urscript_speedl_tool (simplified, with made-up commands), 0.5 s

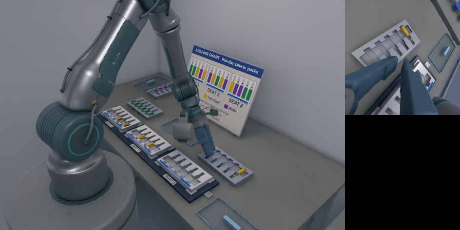R 132 645 804, 38 83 -40, -36 -27 -90, 13. Base. Camera 718, 0 52 86, 100 1 0

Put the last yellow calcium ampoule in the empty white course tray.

speedl(in_tool([0.138, 0.012, 0.087, 0.60, 0.37, -1.09]), a=5)
rq_move(219)
set_base([0.000, 0.000, 0.000])
